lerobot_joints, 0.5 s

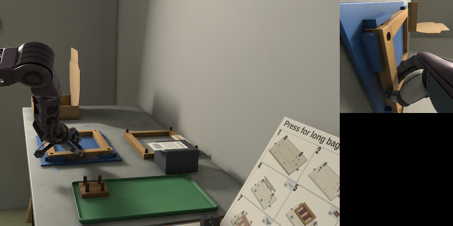R joints 103 15 -142 113 150 34 -97, 482 72 30, 69 20 -70, -16 98 12, 19, tips 13 24 104, 20 55 105, 6 55 106, -8 36 47, -18 35 43. Torso joints 594. Base. Camera 456 -1288 474, 23 95 -22, 97 -22 5
{"j1.pos": 103.3, "j2.pos": 15.2, "j3.pos": -141.9, "j4.pos": 112.8, "j5.pos": 149.8, "j6.pos": 33.9, "j7.pos": -97.2, "grip.pos": 23, "thumb_x.pos": 12.9, "thumb_y.pos": 23.7, "thumb_z.pos": 104.0, "index_x.pos": 19.6, "index_y.pos": 55.0, "index_z.pos": 105.4, "middle_x.pos": 5.6, "middle_y.pos": 54.6, "middle_z.pos": 105.8, "ring_x.pos": -8.2, "ring_y.pos": 36.0, "ring_z.pos": 46.9, "little_x.pos": -18.4, "little_y.pos": 35.2, "little_z.pos": 42.7, "t1.pos": 594.0, "forward.pos": 0.0, "left.pos": 0.0, "turn_left.pos": 0.0}

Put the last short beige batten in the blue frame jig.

{"j1.pos": 107.7, "j2.pos": 8.5, "j3.pos": -145.7, "j4.pos": 111.9, "j5.pos": 158.7, "j6.pos": 32.2, "j7.pos": -98.3, "grip.pos": 4, "thumb_x.pos": 15.2, "thumb_y.pos": 50.8, "thumb_z.pos": 93.0, "index_x.pos": 17.8, "index_y.pos": 40.0, "index_z.pos": 99.4, "middle_x.pos": 4.6, "middle_y.pos": 37.9, "middle_z.pos": 97.9, "ring_x.pos": -8.2, "ring_y.pos": 36.2, "ring_z.pos": 46.7, "little_x.pos": -18.1, "little_y.pos": 35.2, "little_z.pos": 42.7, "t1.pos": 593.9, "forward.pos": 0.0, "left.pos": -0.1, "turn_left.pos": 0.0}
